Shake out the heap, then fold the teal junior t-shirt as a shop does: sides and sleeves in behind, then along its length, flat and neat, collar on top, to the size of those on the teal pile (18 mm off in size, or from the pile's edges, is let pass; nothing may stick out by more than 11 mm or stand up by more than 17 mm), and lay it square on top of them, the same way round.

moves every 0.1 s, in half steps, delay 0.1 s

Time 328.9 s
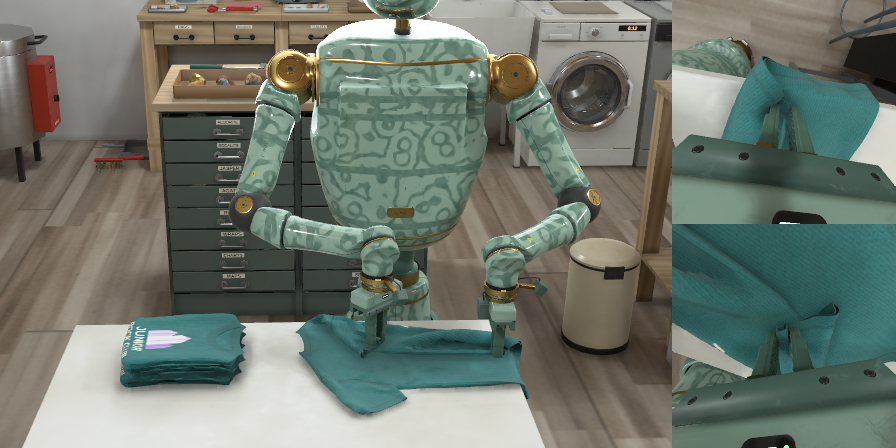C523 R522756696500600500429500430017e456692722 L584757685500600500499500400013e634694739

R495500497500500500497 L498500506500500500497
R497500497 L498500506
R497500497 L498500506500500500504
hold
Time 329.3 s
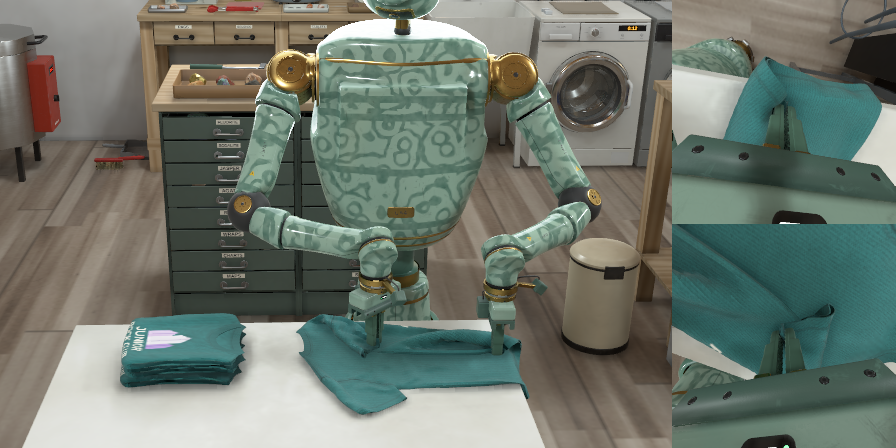C523 R521756695500600501429500430006e455692722 L584756687500600500499500400003e634694739

hold
R500498500500500500495 L500500500500500500495
hold
hold
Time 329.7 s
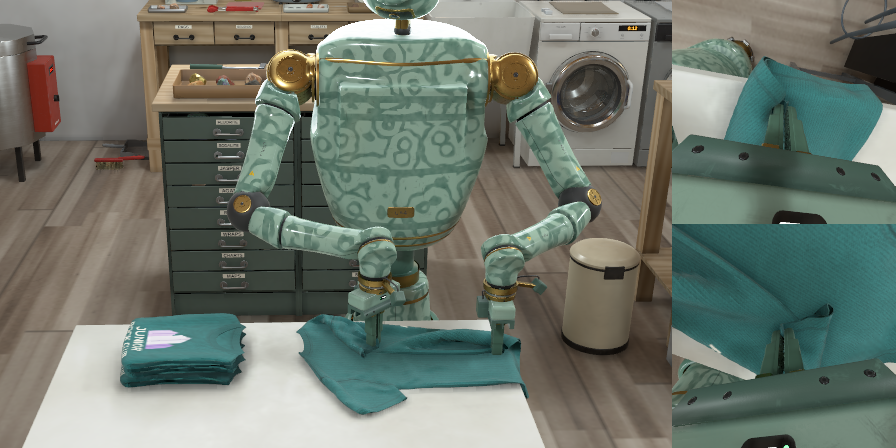C523 R520756695500600501429500430004e455692722 L584756687501600500500500400002e634694739

R500500500
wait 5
R500498500 L500498500
R499494502 L502494501
R498490501 L502490501
R498486499 L502486501
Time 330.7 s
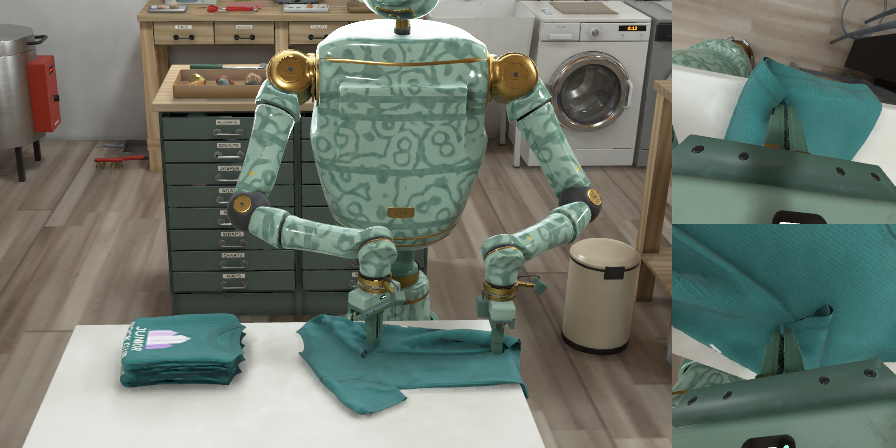C523 R520756695500600501429500430004e455692722 L585756687501600500500500400002e635694739

R498482499 L500484500
R498480499 L502484501
R498486499 L502488501
hold
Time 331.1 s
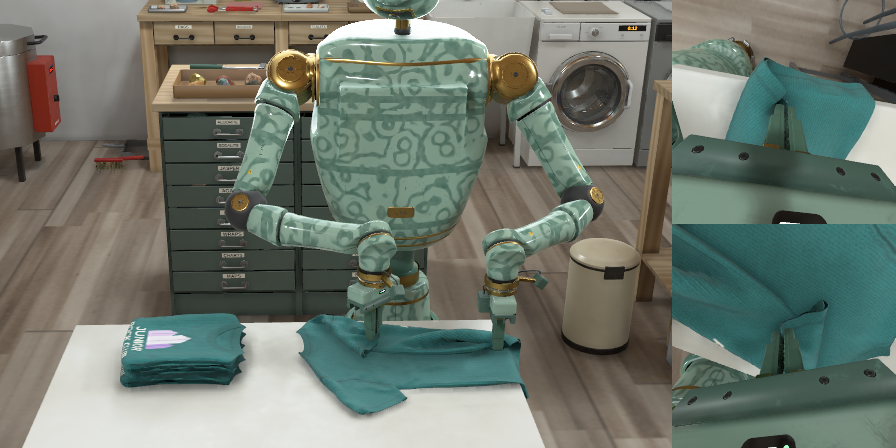C523 R520752695500600500429500430004e454691721 L585753687501600500500500400002e636693739

hold
hold
hold
R499484504500498500500 L503484503
R497470503 L505470505
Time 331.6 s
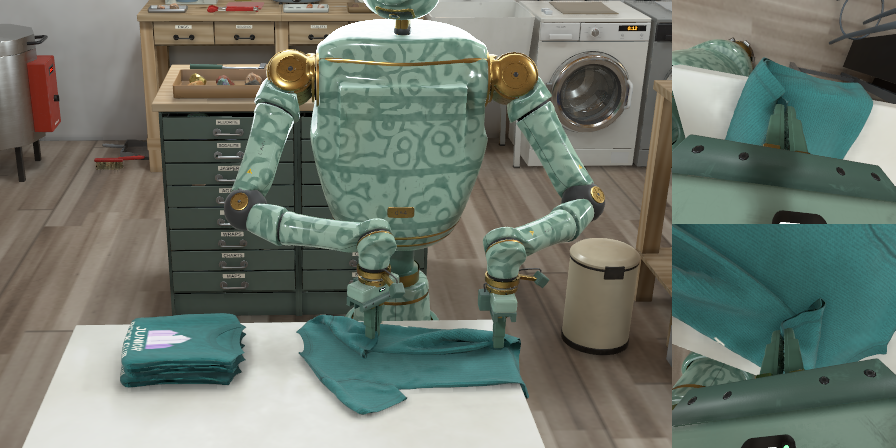C523 R520751695500600501429500429004e454690721 L585751687501600500499500400002e637692739

R495462505500496500500 L506464508
R495464505500496500500 L508464508
R495464505500496500500 L508464508
R494466507500496500500 L506464508
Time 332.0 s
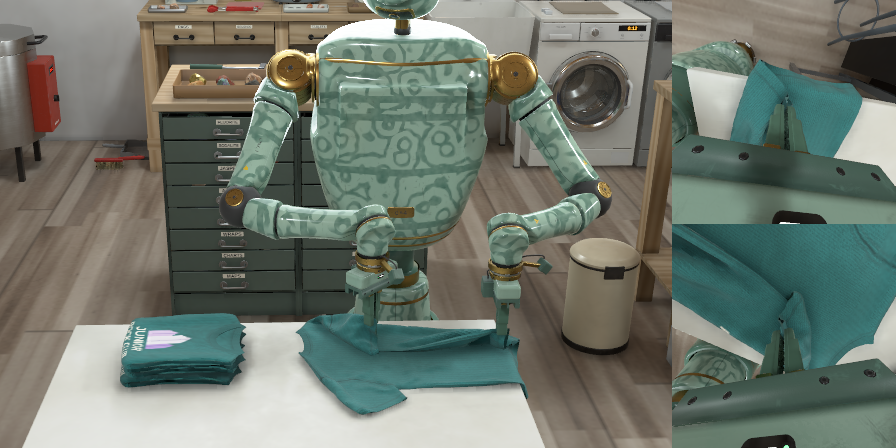C523 R519744695500600500431500428004e452688719 L587745688500600499499499400002e639690739

R494466507500494500500 L508464508
R496468507500494500500 L508464508
R494468507500494500500 L510466509
R494470507500494500500 L510466509
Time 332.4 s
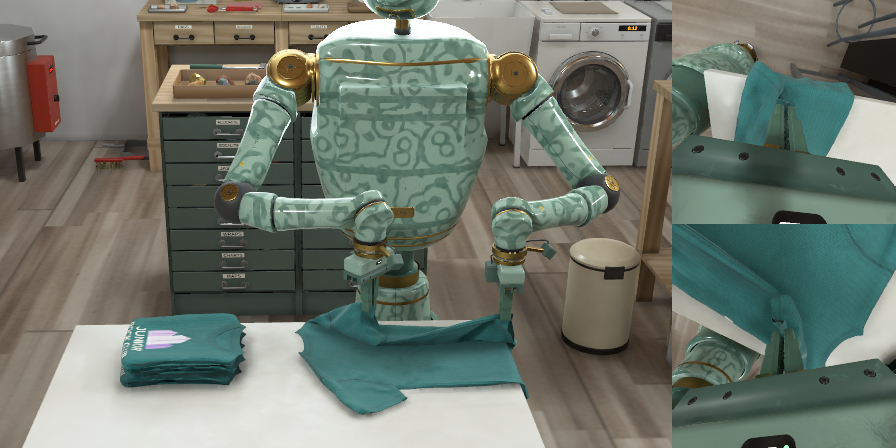C523 R518736697501600500434500425004e449684716 L589736690501600500499500400002e644686738

R494470509502492501500e493490494 L510464511
R493470511502492501500 L510464511
R493470511500492500500 L512466511
R493472511500492500500 L512466511
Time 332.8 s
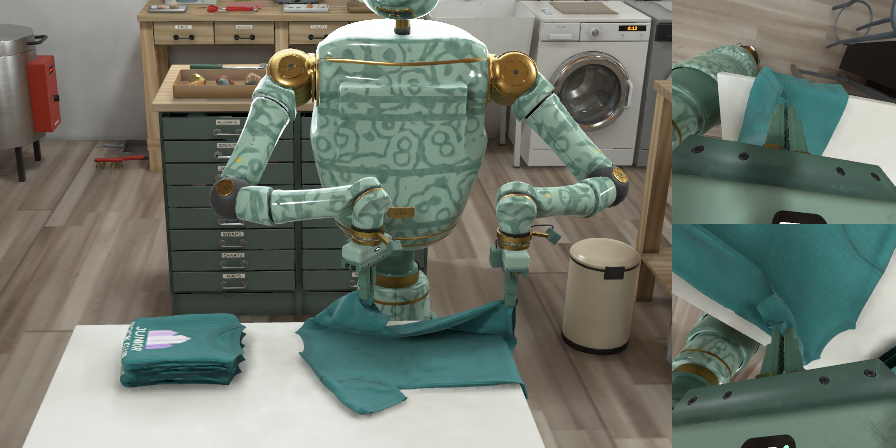C523 R516730699501600500438501422004e447682715 L591730692501600499499499400002e647683737

R493474511500492500500 L511466513
R493474513500490500500 L511466513e516484502
R492474514499490502500 L511464513
R490474514499490502500 L511466515
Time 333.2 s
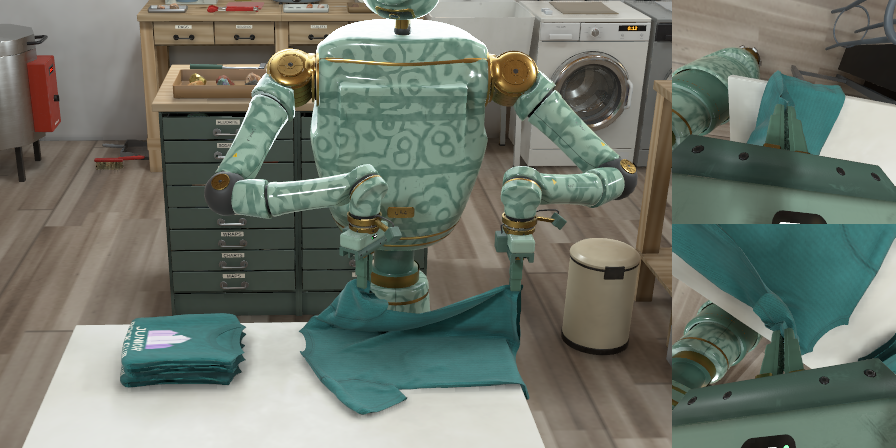C523 R515725701501600500443500418004e445679714 L593723695500600500499500400002e651678737

R490476514502490501500 L512466516
R492478514502488501500 L513468514
R495486511 L508478508
hold
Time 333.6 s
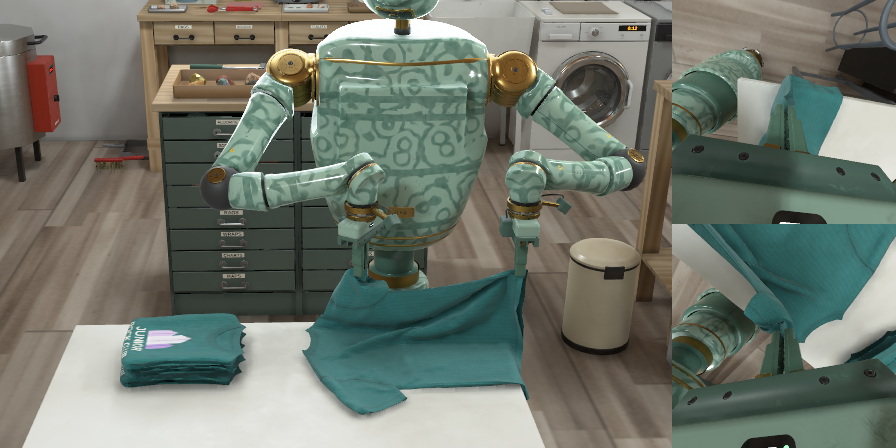C523 R513720704500600500449500414004e443675712 L596715698501600499499499400002e656672737

hold
hold
hold
hold
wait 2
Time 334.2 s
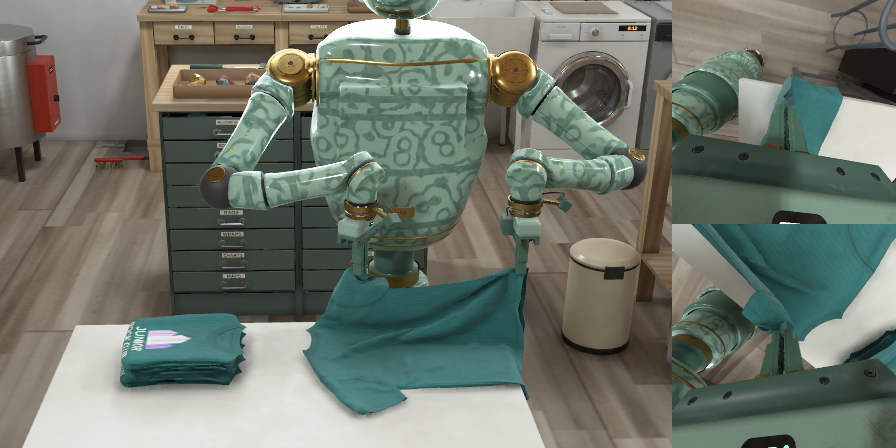C523 R513720704500600501449500414004e443675712 L596715698501600500499500400002e656672737

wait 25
L501502502
R499500504 L501510513
R497502510 L502518525
R497502512 L502522532
R497504512 L504522532
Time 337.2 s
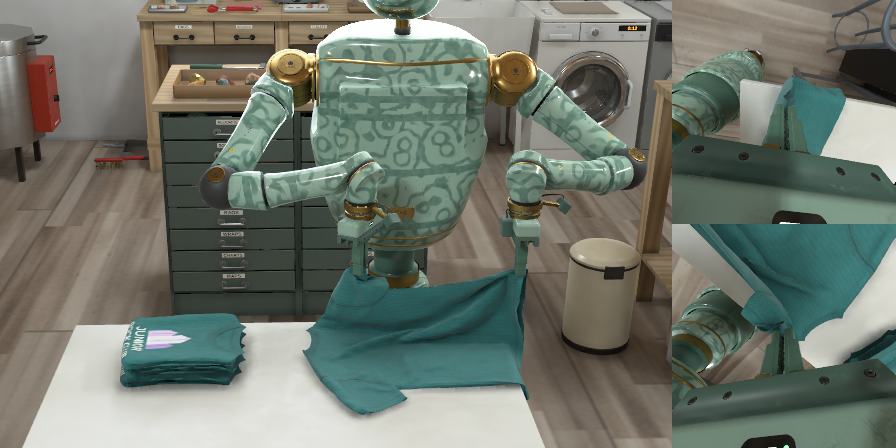C523 R513720705500600501449500414004e442675712 L596718701501600500499500400002e657674741

R497504512 L505524530
R497504512 L503526530
R499506510 L501526529
R500506508 L503526530e504514532
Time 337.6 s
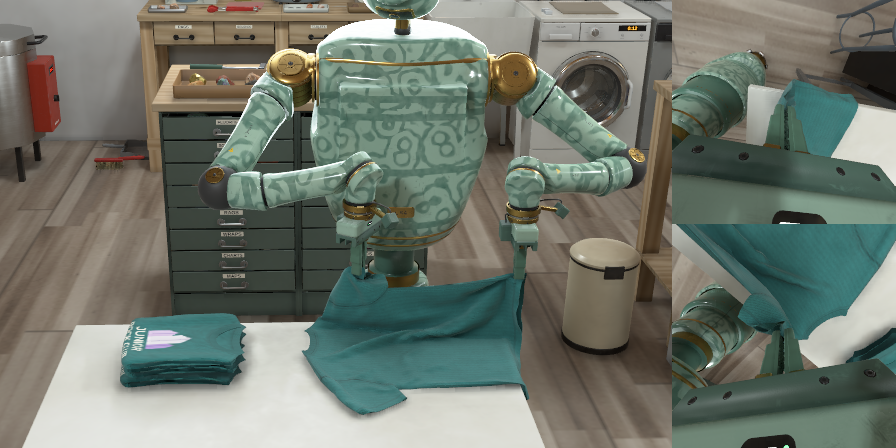C523 R512721707500600501449500414004e442676713 L597723706501600500499500400002e658675745

R498506506 L503526528
R499504504 L504528526
R499504504 L502530525
R501506504 L501532527
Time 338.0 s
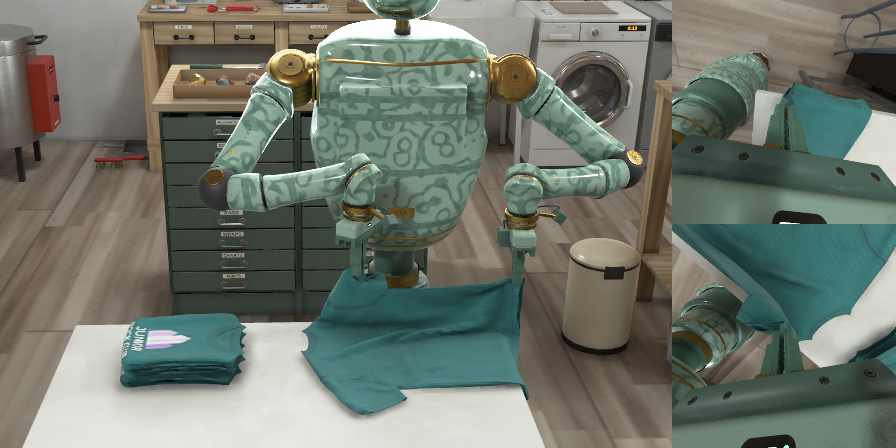C523 R512722708500600501449500414004e442677714 L597729712501600500500500400002e659677751

R501508504500502500500 L501532529
R499508502498504499500e499512510 L501534529
R499508502498506499500e499512512 L501534527
R499508502500506500500 L502532523
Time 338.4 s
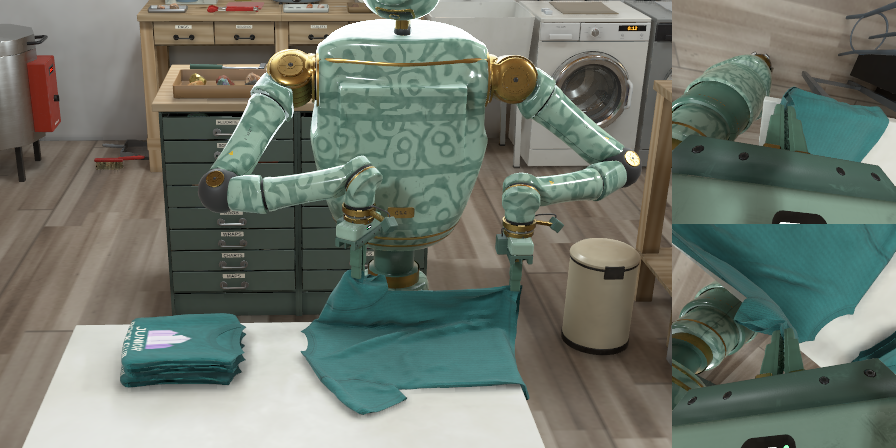C523 R512724709500600500448500415004e442678715 L598736718501600500500500400002e659679757

R499508502500506500500 L501528519
R500510500500506500500 L501524513
R501514496500508500500 L499518504
R501516490500510500500 L499514496
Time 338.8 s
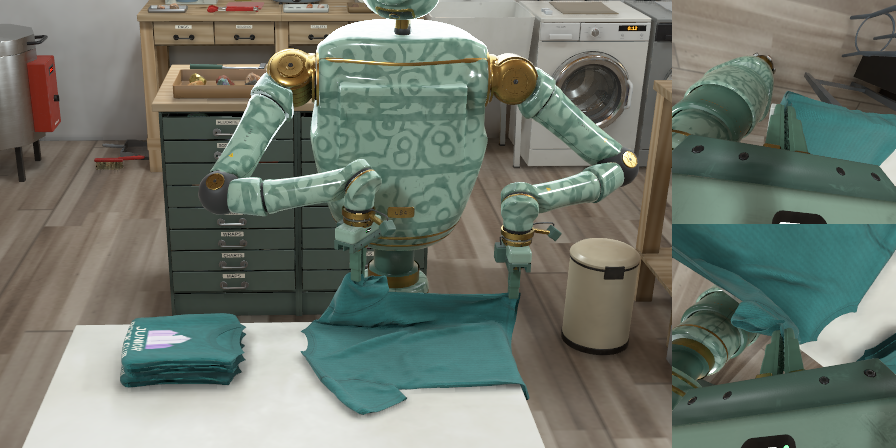C523 R512726709500600500444500417004e442680717 L598742722501600500500500400002e659680761

R501518480500512500500 L501512490
R503522472500514500500 L500510485
R503526466500516500500 L501508482
R504526462500516500500 L501508482
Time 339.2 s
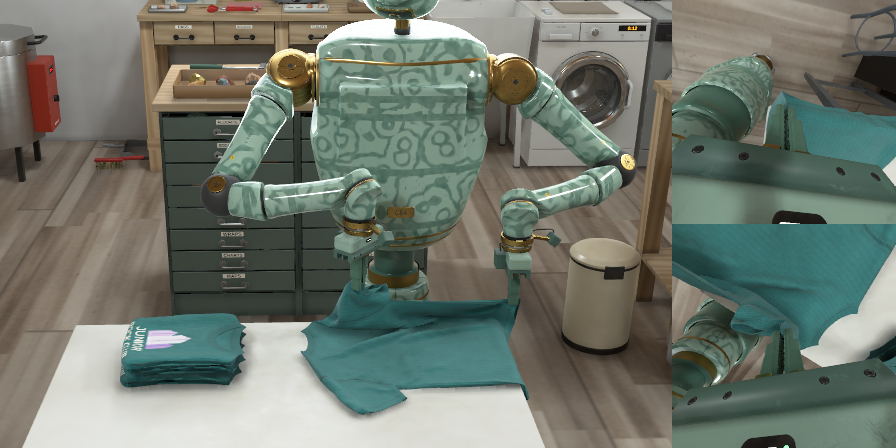C523 R513730705500600501437500422004e443682718 L598745720501600500500500400002e658681760

R503526464498516499500 L499508481
R504528468498514499500 L498508483
R503530472498514499500 L502510486
R503530474500514500500 L501512488
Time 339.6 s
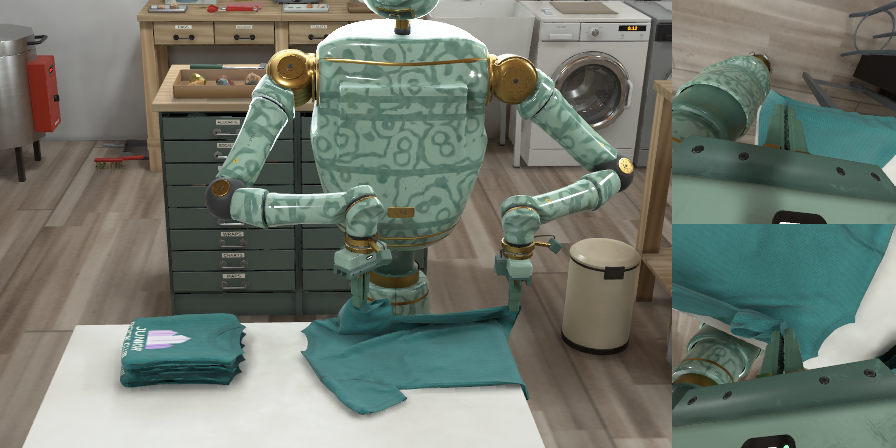C523 R513737697500600500428500431004e446684718 L598747716501600500500500400002e656683758

R504530478500512500500 L499512487
R504532478500512500500 L499510487
R503536480498512499500 L501512488
R503536480499512498500e515520512 L501512488
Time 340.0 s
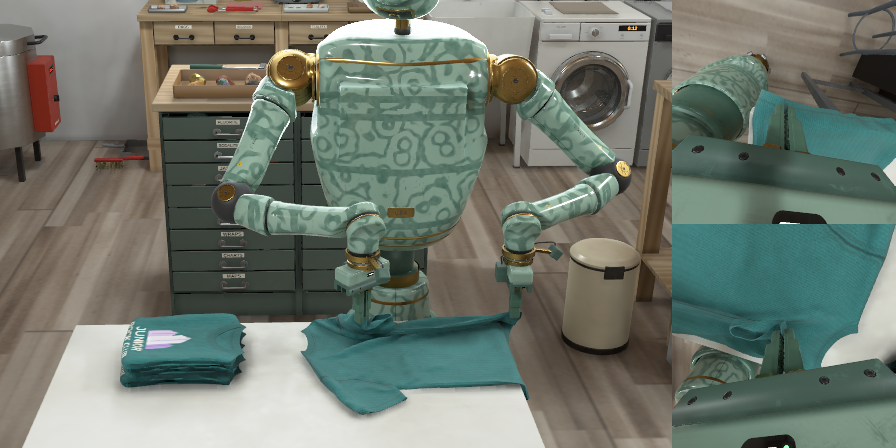C523 R514743692500600501422500437004e448686719 L598750713501600500500500400002e655684757

R503538480498512499500 L499512489
R502536484500510500500 L499512489
R503522490
hold
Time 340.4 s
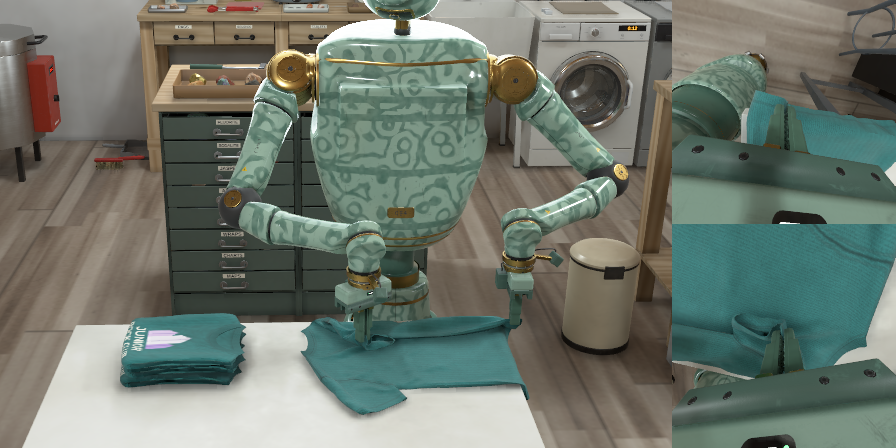C523 R515751688500600501417500443004e452690721 L598753711501600500500500400002e653686756

hold
R500500500500502500500
R500500500
hold
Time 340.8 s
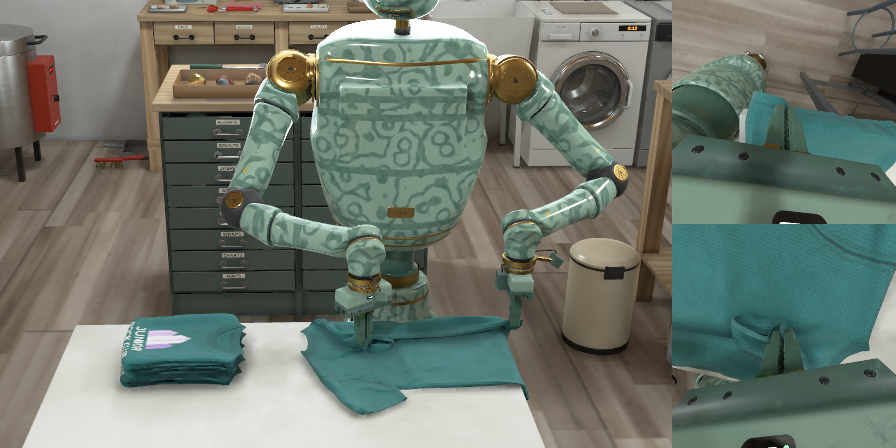C523 R515752688500600500417500445004e452690721 L598753710501600500500500400002e653686756

hold
hold
R498478508500494500500
R496458515500486500500
R495452517500484500500
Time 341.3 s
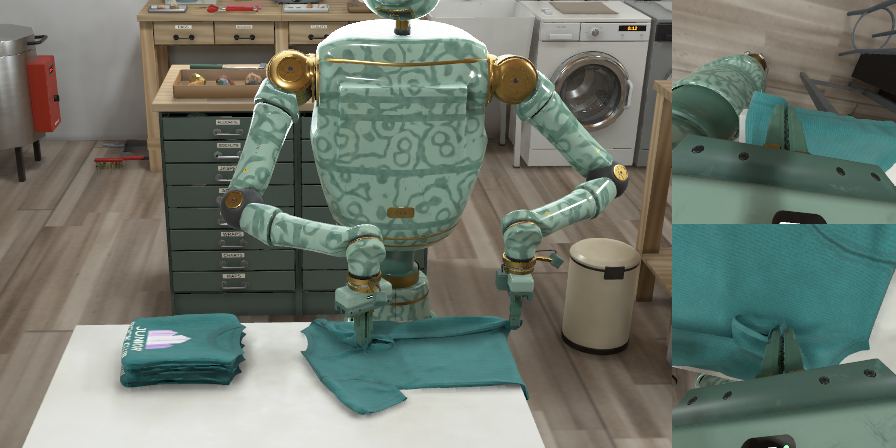C523 R515751688500600500418500443004e451690721 L598753710501600500500500400002e653686756

R497454520500484500500
R496456522500484500500
R498460522500482500500
R498464522502482501500
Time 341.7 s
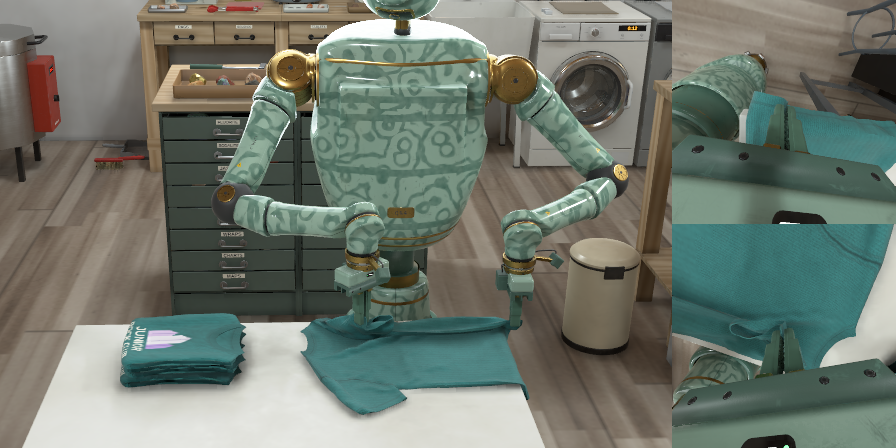C523 R514741692501600500425500434004e447686719 L598753710501600500500500400002e653686756

R496468524502482501500
R495472526500484500500
R497478526500484500500
R497484528500482500500
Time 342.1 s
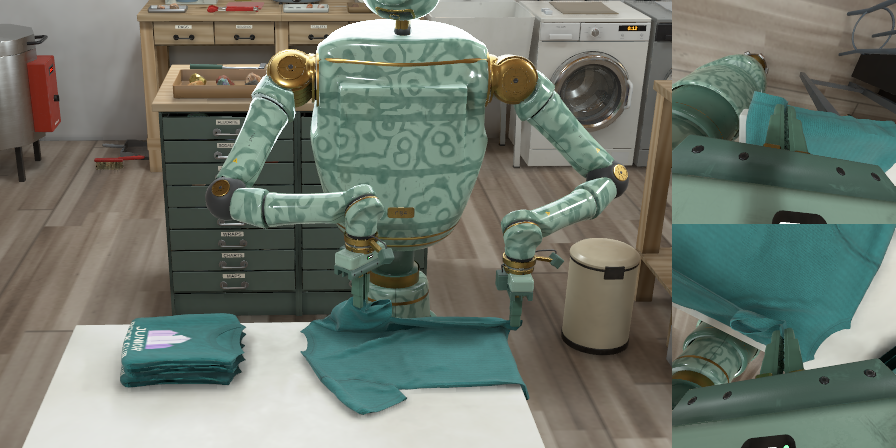C523 R513734697501600500434500425004e445683718 L598753710501600500500500400002e653686756

R497486528499482502500
R496488530500482500500
R496488530502482501500
R496490532502482501500
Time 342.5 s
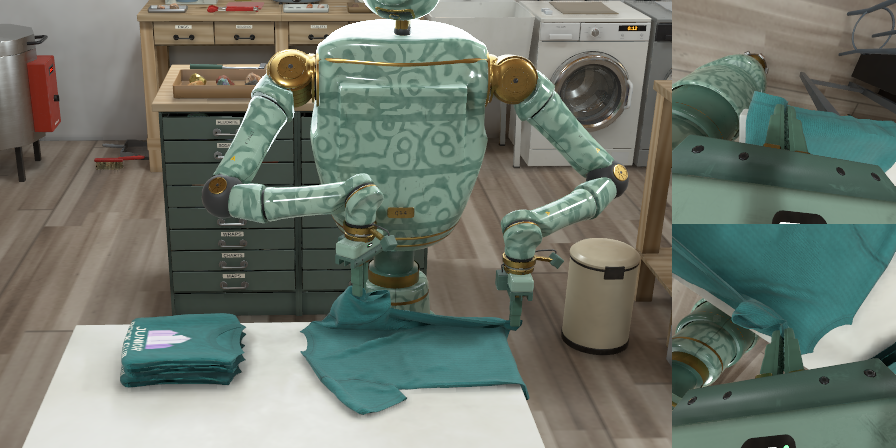C523 R513731703501600500445500417004e443682718 L598753710501600500500500400002e653686756

R497490534500482500500e497504505
R497490536500482500500e496506507
R497492536500482500500e497502505
R496494538500482500500e497500505
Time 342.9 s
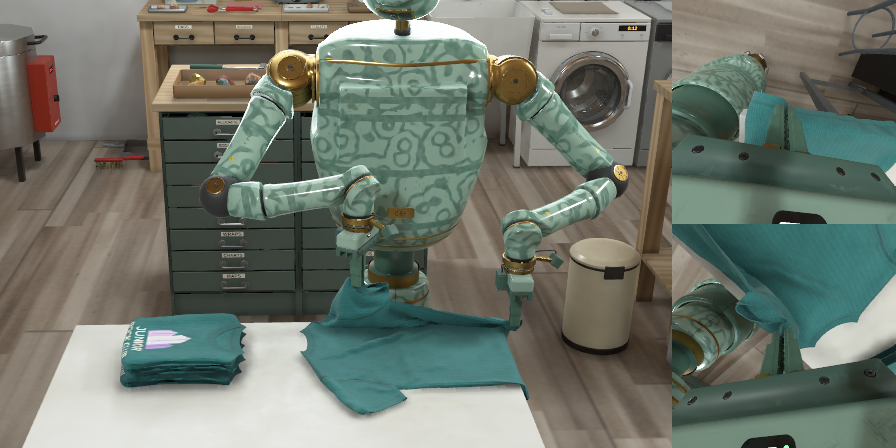C523 R512729710501600500456500410004e441682719 L598753710500600500500500400002e653686756

R496496540500482500500e498502506
R498496541500480500500e498504506
R496498538502482501500e500504506
R498498524501488502500e501504504
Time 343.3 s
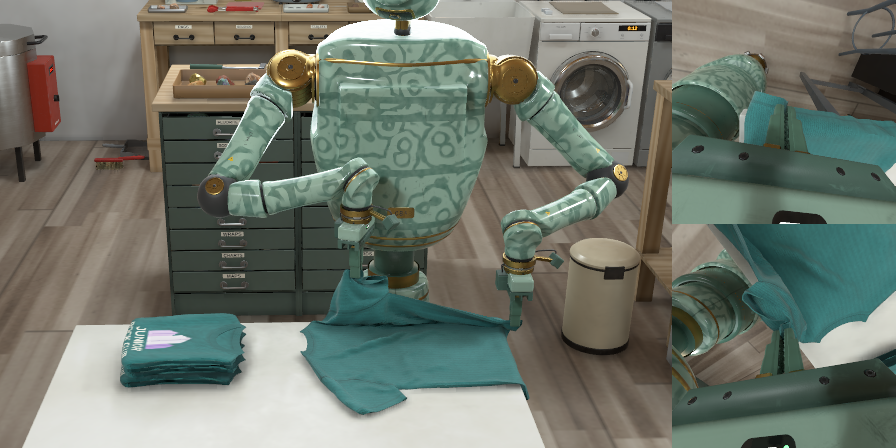C523 R512727720501600500471500404004e440683720 L598753710501600500500500400002e653686756

Re501502502
R499498502500500500500
R500500500
L500500500
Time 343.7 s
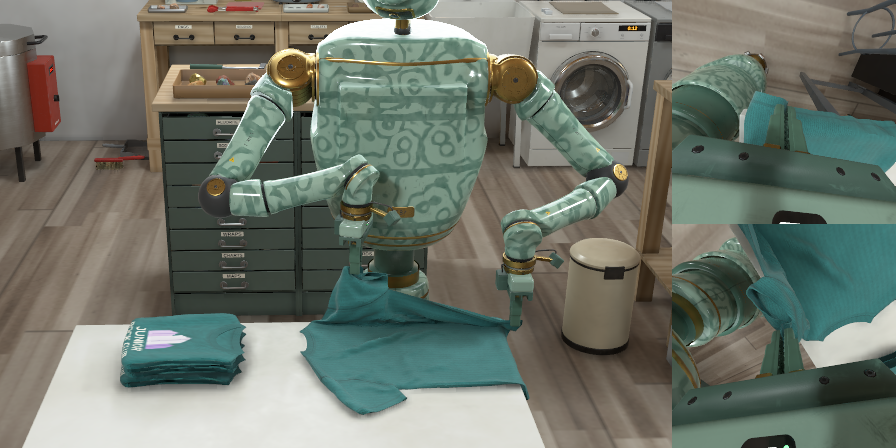C523 R511727722500600501474501404004e441683721 L598753710501600500500500400002e653686756

hold
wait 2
R501508496500504500500
R504518493500510500500
R507522489500512500500
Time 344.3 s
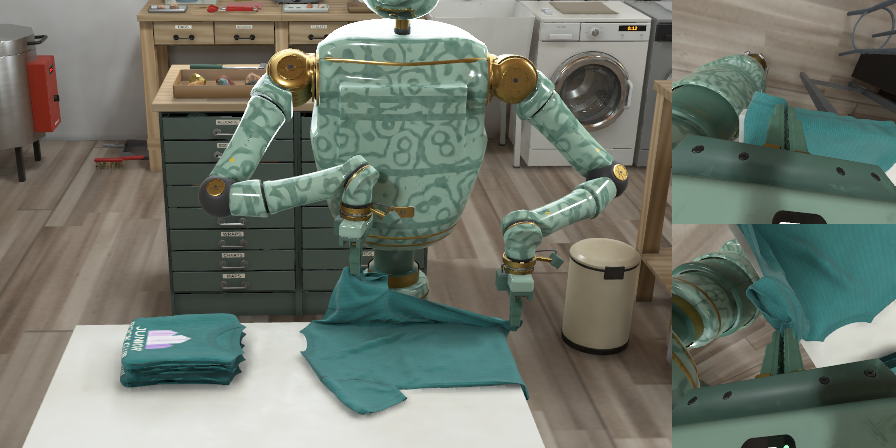C523 R511728721500600501472501404004e441684721 L598753710501600500500500400002e653686756

R507522489500512500500
R507522489498512499500
R507520489498514499500
R505518487500514500500
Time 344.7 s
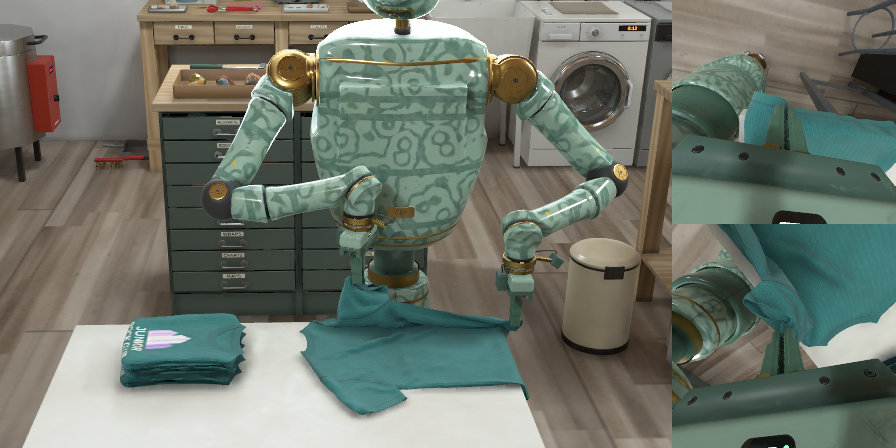C523 R513733719500600500464500407004e442686723 L598753710501600500500500400002e653686756

R504520485500514500500
R504520485500514500500
R504518485500514500500
R504518485500514500500
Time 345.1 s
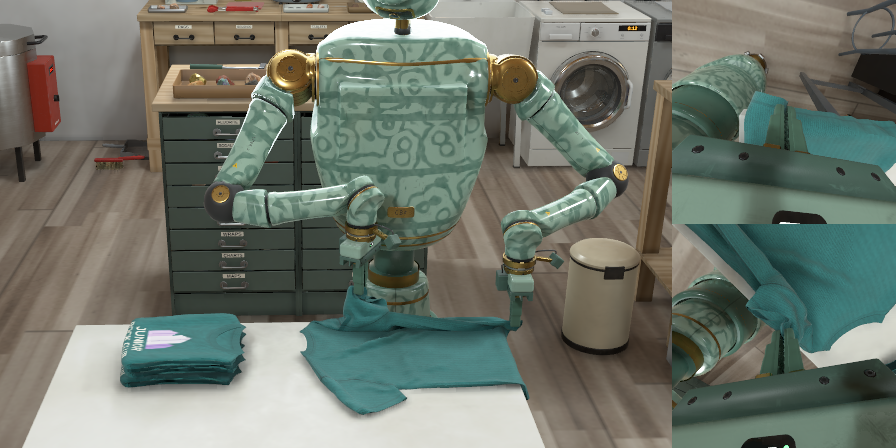C523 R514738716500600501453500412004e444688724 L598753710501600500500500400002e653686756

R505518483498516499500
R505518483498516499500
R503518482500516500500
R501516480500516500500
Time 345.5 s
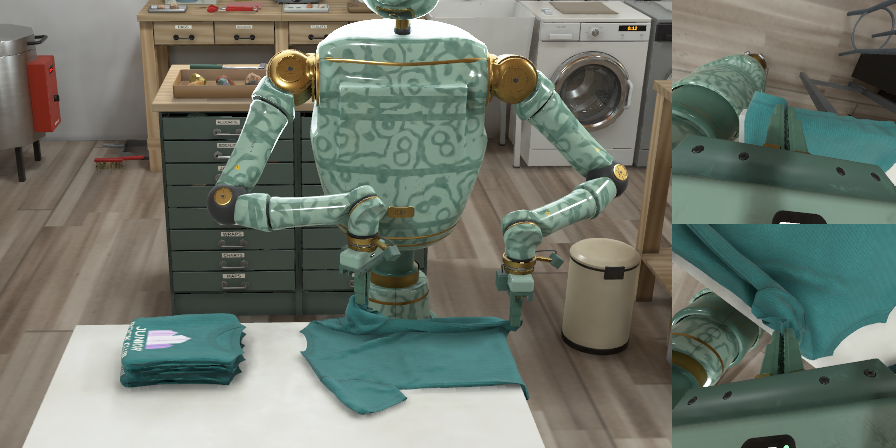C523 R515742712500600500445500417004e445689725 L598753710501600500500500400002e653686756

R501516480500516500500
R501516480500514500500
R502514478500514500500
R502512478499514498500
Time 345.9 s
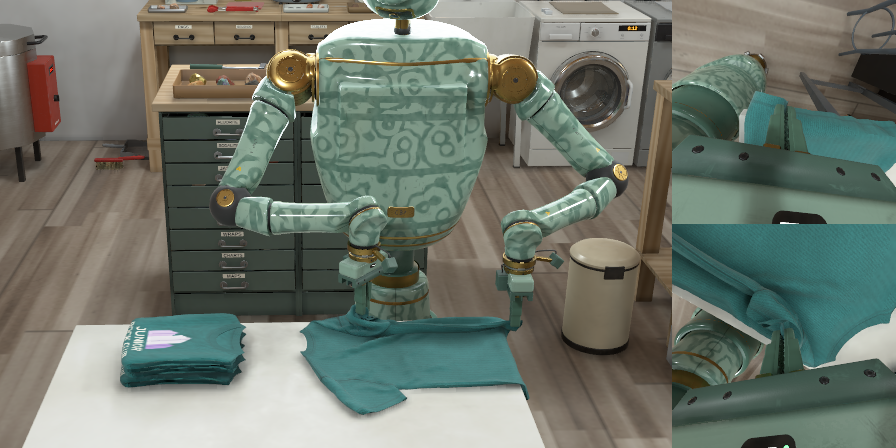C523 R515745708500600501436500424004e446690725 L598753710501600500500500400002e653686756

R502510478499514498500
R500512477500512500500
R502510478500512500500
R500510475500512500500
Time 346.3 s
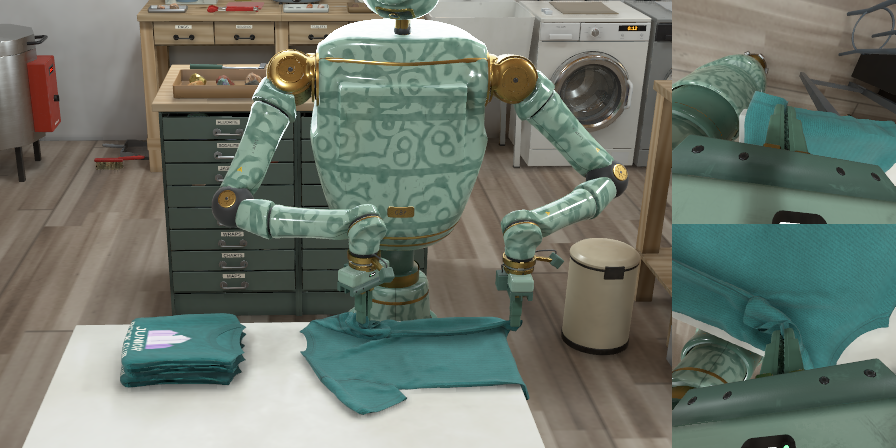C523 R515748703500600501428501430004e447691725 L598753710501600500500500400002e653686756

R500510475500512500500
R500510475500510500500
R500508475498510499500
R500508475498510499500
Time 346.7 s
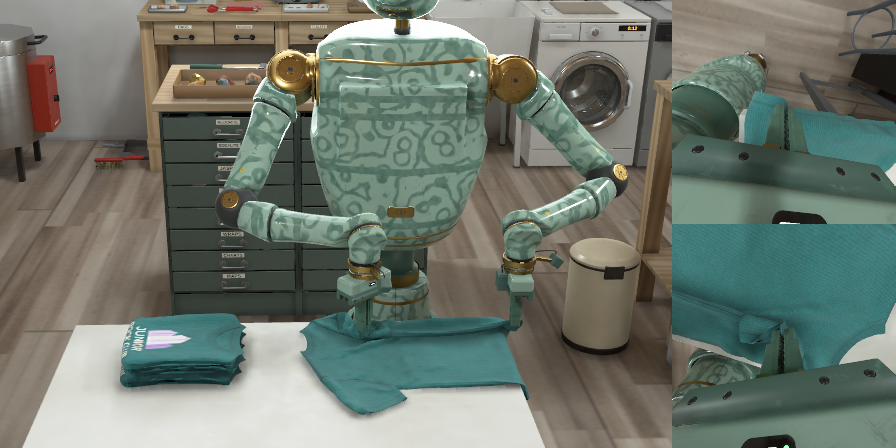C523 R515751697500600501422501437004e449691724 L598753710501600500500500400002e653686756

R500508475500512500500
R501506473500510500500
R501506473500508500500
R500504484500506500500
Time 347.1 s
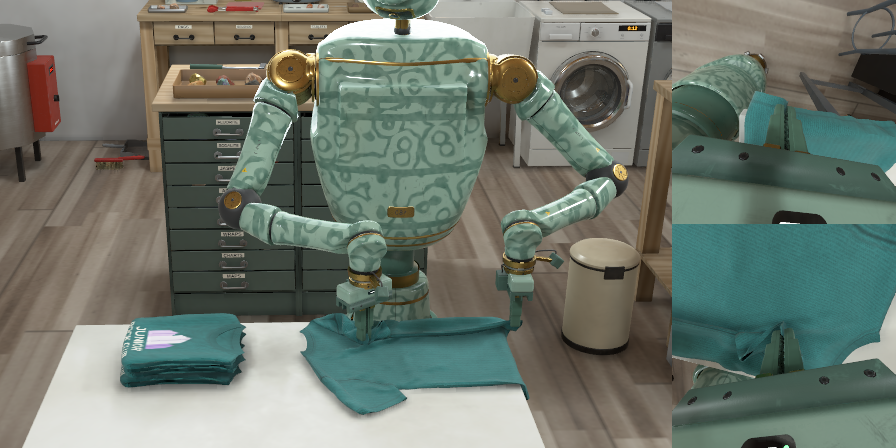C523 R515752691500600500418501443004e452691722 L598753710501600500500500400002e653686756

hold
hold
hold
hold
hold
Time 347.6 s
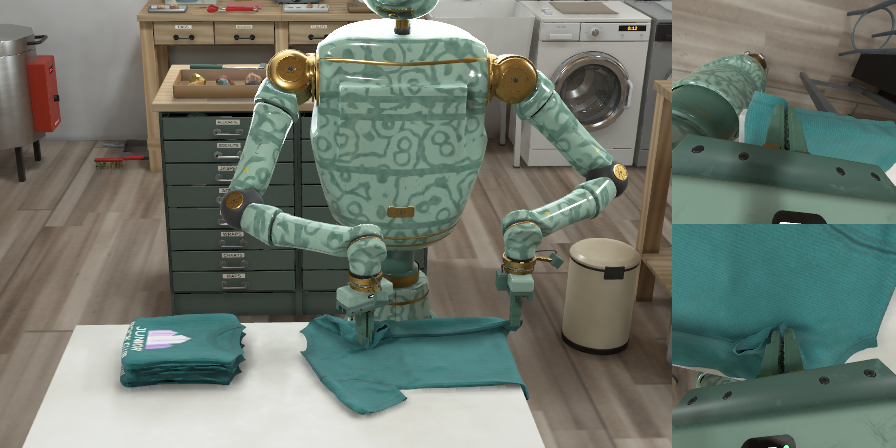C523 R515753690500600501417501444004e452691722 L598753710501600500500500400002e653686756

R499488510500496500500
R501478519500490500500
R502474523500488500500
R502476525500488500500
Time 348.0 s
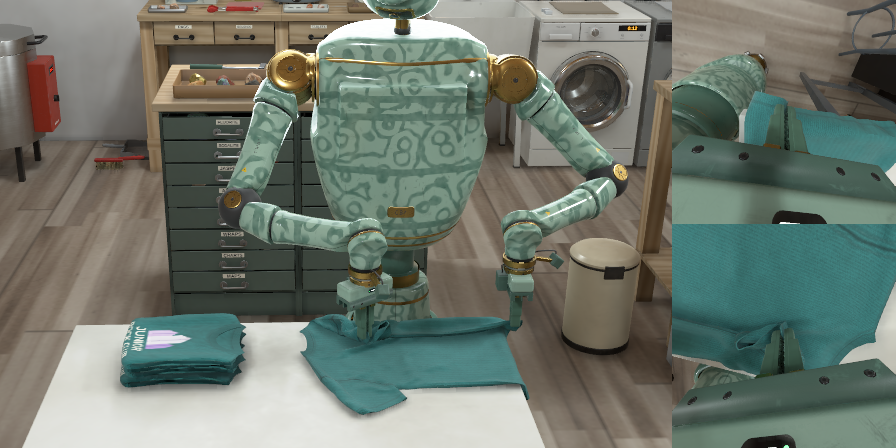C523 R516750692500600500419501441004e451690722 L598753710501600500500500400002e653686756

R502476525500488500500
R502478525500488500500
R500480525500488500500
R500482525501490502500
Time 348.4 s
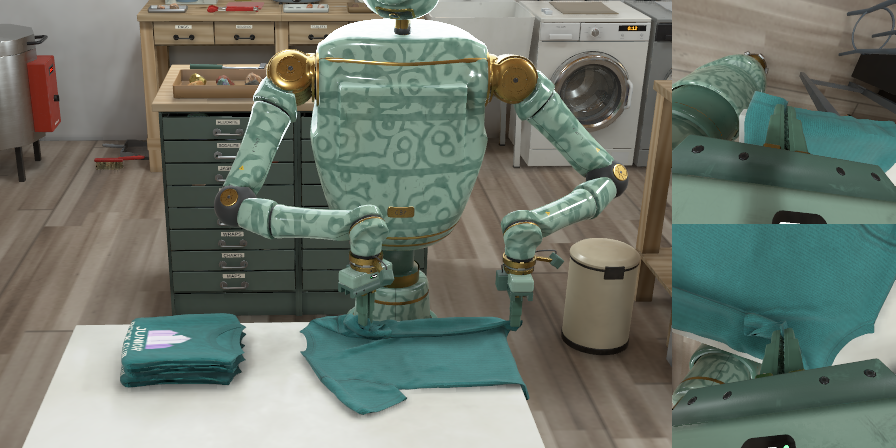C523 R516744698501600500426500433004e448689722 L598753710501600500500500400002e653686756

R501482527502490501500
R503484530500490500500
R502484533500490500500e496506507
R502486533500490500500
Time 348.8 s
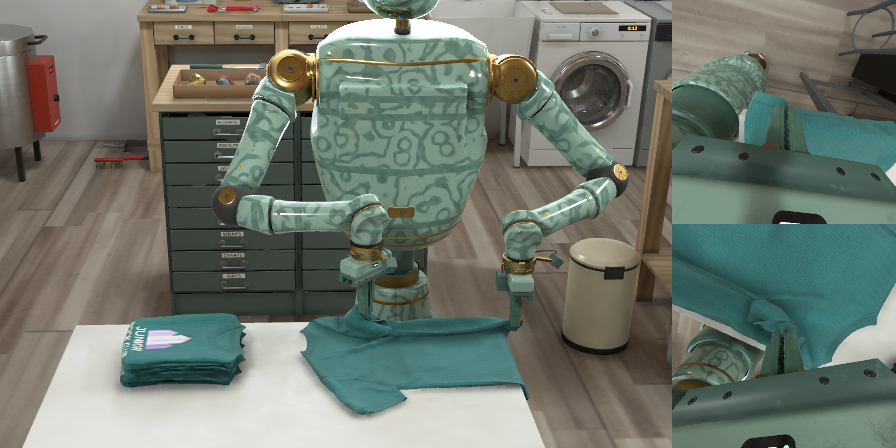C523 R516741703500600500430500428004e447688722 L598753710501600500500500400002e653686756

R500486531500490500500
R499488527500490500500
R501492521500492500500
R502494515502492501500
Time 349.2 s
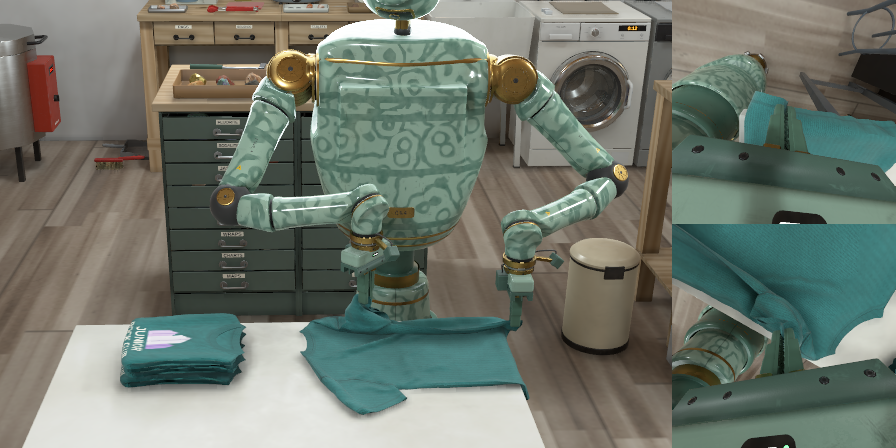C523 R517739710501600500436500424004e446689723 L598753710501600500500500400002e653686756

R503500505502498501500
R503504497500506500500
R504510491500510500500
R506514485500510500500
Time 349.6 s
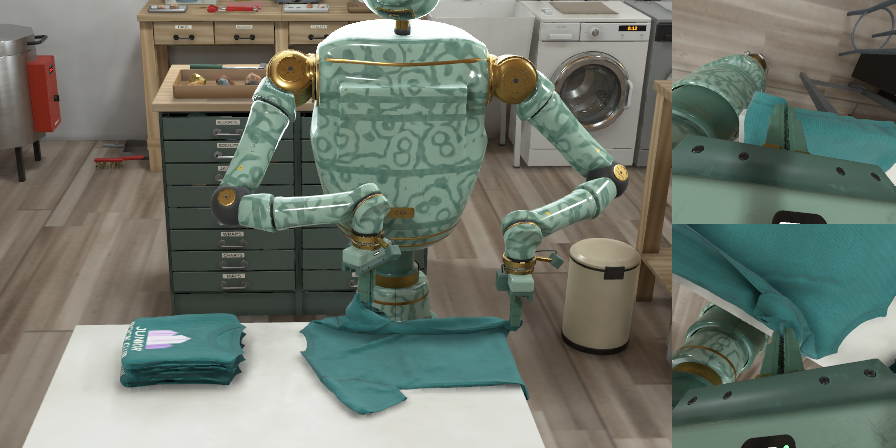C523 R517739710500600501435501424004e447689723 L598753710501600500500500400002e653686756

R507516481500508500500
R507518479498508499500
R506518479498510499500
R505518481500510500500
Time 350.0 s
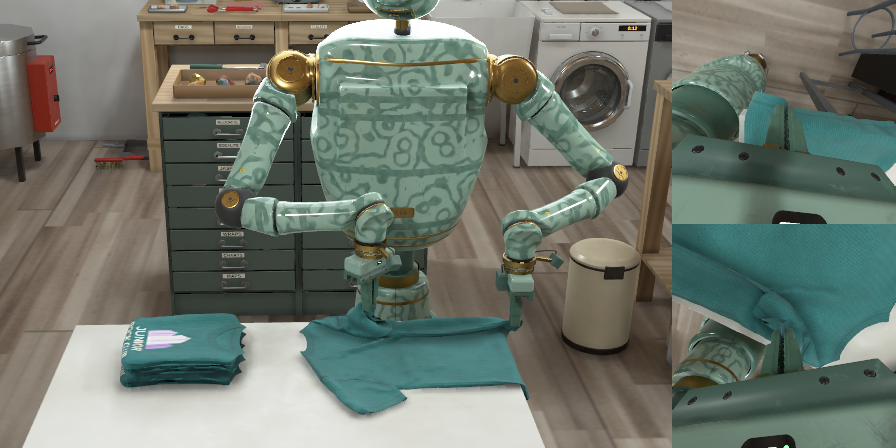C523 R519743706500600500430500429004e449690723 L598753710501600500500500400002e653686756

R503516480500508500500
R503514482500508500500
R503514482500508500500
R503514480498508499500
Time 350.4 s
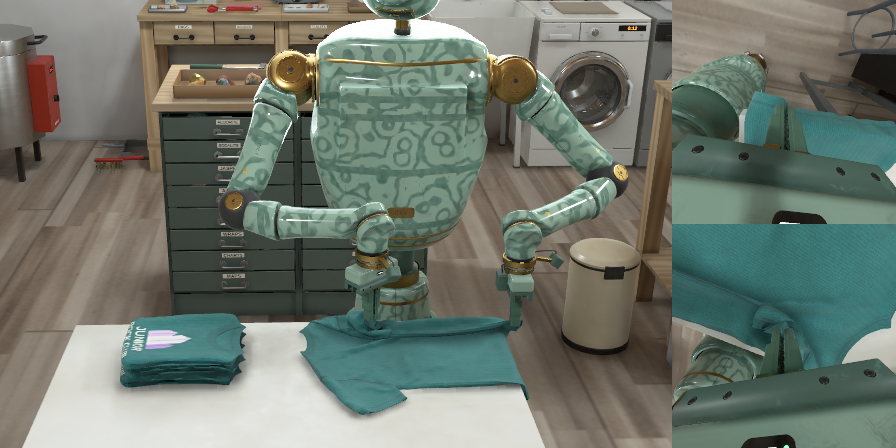C523 R519746702500600501426500433004e451691723 L598753710501600500500500400002e653686756

R501514480498508499500
R501514480500508500500
R502514478500508500500
R502514478500508500500
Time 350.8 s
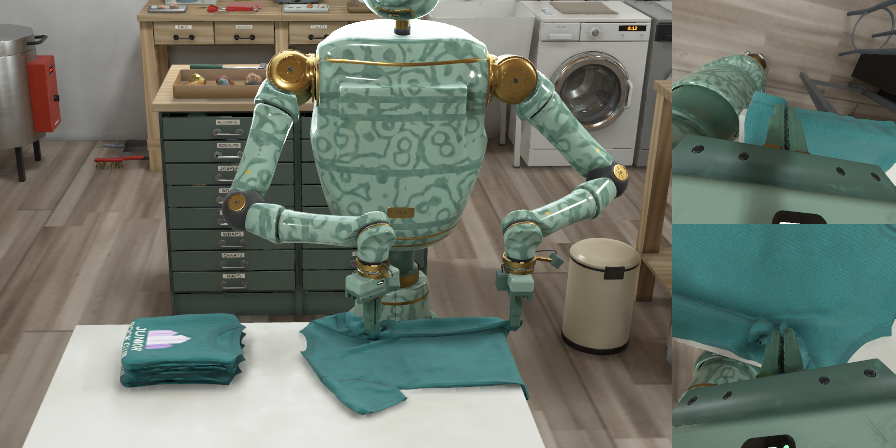C523 R520750697500600500421500438004e453692722 L598753710501600500500500400002e653686756

R500514477500506500500
R500512477500506500500
R500506485
hold
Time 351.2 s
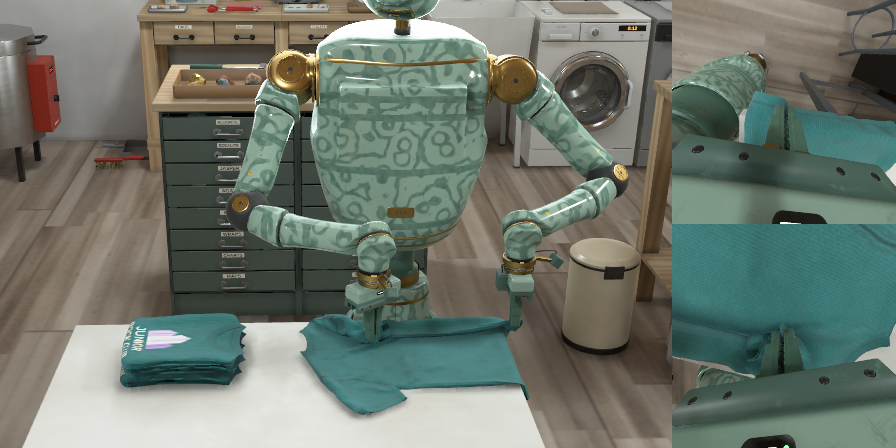C523 R520753693500600501419500441004e455692722 L598753710501600500500500400002e653686756

R500500500
hold
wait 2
R499478504500494500500
R498458508500486500500
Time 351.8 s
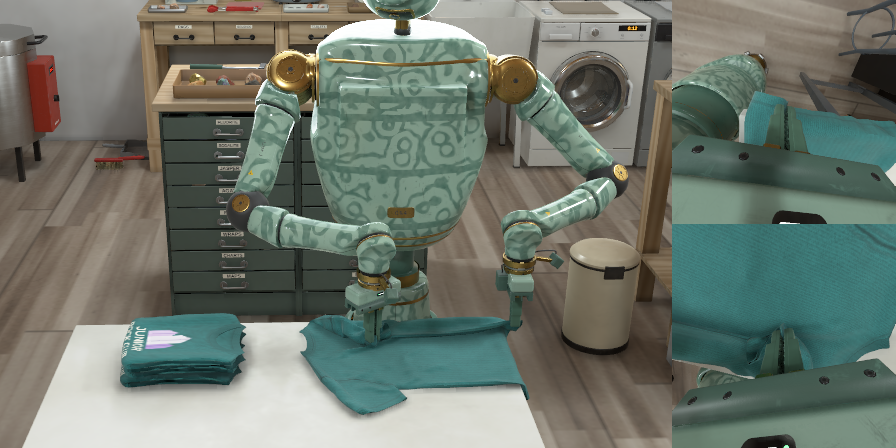C523 R520753692500600501419500441004e455692722 L598753710501600500500500400002e653686756

R497450510500482500500
R497452512500482500500
R496454514500482500500
R496458515500482500500
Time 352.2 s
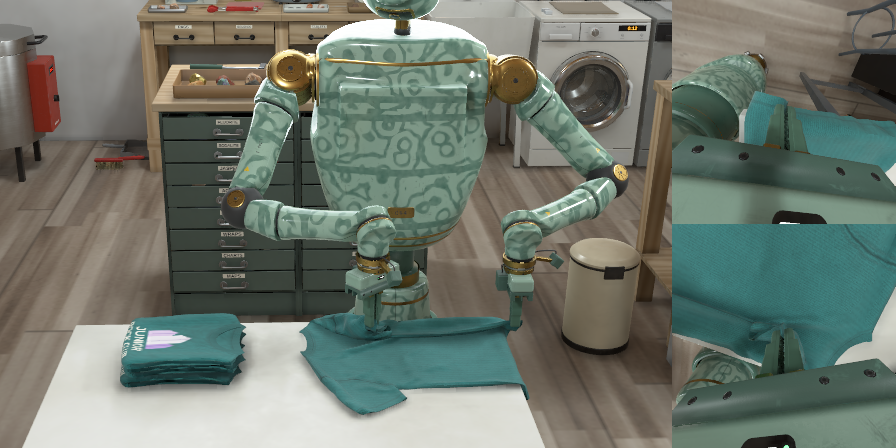C523 R519743694500600500426500432004e452688719 L598753710501600500500500400002e653686756

R498464516500484500500
R499468518502484501500
R499472518502484501500
R499478520500484500500
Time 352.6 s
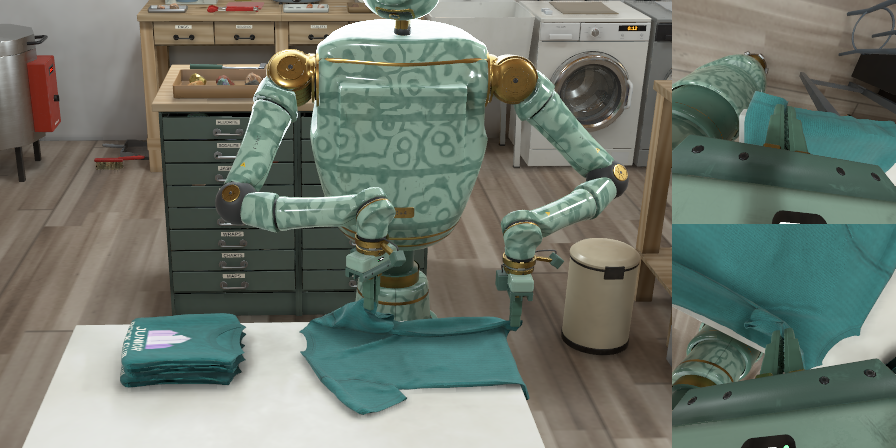C523 R519735698500600500435500424004e450685717 L598753710501600500500500400002e653686756

R498482524500486500500e496500501
R499484529500486500500
R501488535500486500500
R500488541500486500500
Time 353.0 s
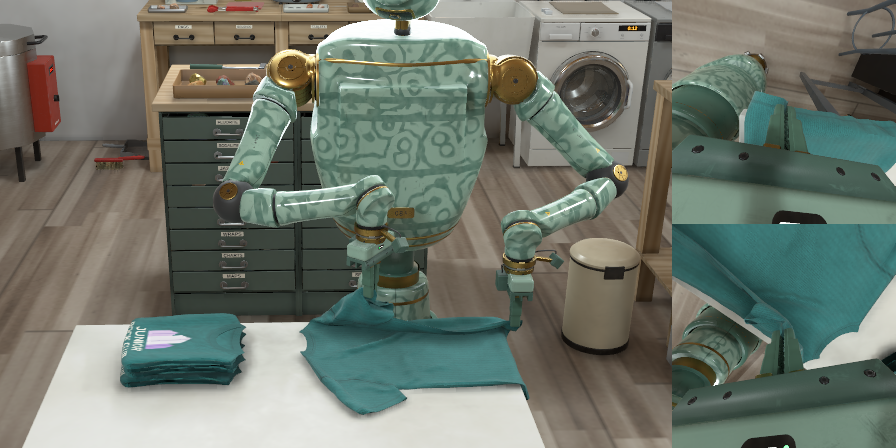C523 R519731703500600500444500417004e449684716 L598753710501600500500500400002e653686756

R501488546500486500500
R500490548502486501500
R500492548502488501500
R501492544500488500500e503504505
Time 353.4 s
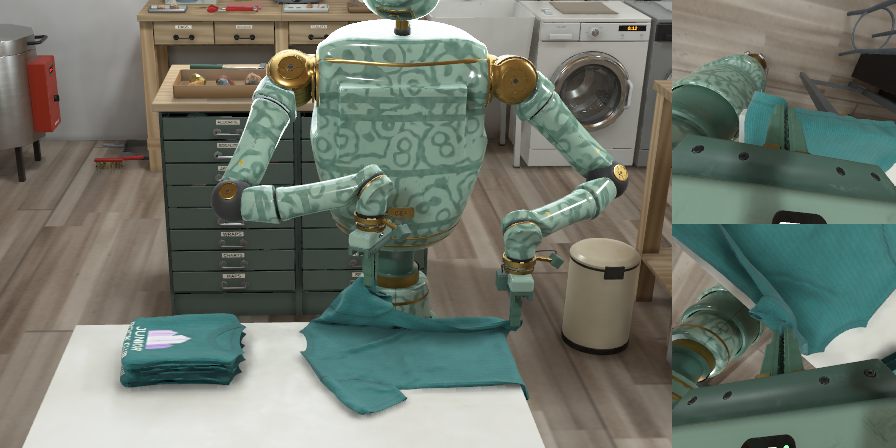C523 R519729713501600500454501411004e448684716 L598753710501600500500500400002e653686756

R500492539500488500500e505506505
R501494535500488500500
R500496525500488500500
R500498516500490500500
